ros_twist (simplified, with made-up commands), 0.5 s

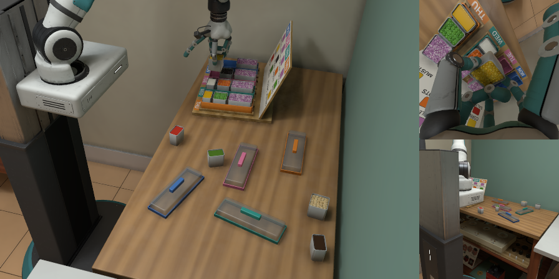R 416 436 165, 0 -1 -100, -9 100 -1, 50, tips 0 -37 147, 110 -36 130, 18 25 147, -18 25 147, 20 7 94. Base. Camera 810 -951 954, -22 74 -64, 95 30 2

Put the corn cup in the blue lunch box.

twist: {linear: {x: 0.009, y: 0.254, z: -0.035}, angular: {x: 0.01, y: -0.01, z: 0.08}}
gripper: {position: 0.035}
thumb: {thumb_x: 0.000, thumb_y: 0.000, thumb_z: 0.000}
index: {index_x: 0.000, index_y: 0.000, index_z: 0.000}
middle: {middle_x: 0.000, middle_y: 0.000, middle_z: 0.000}
ring: {ring_x: 0.000, ring_y: 0.000, ring_z: 0.000}
little: {little_x: 0.000, little_y: 0.000, little_z: 0.000}
cmd_vel: {linear: {x: 0.000, y: 0.000}, angular: {z: 0.000}}
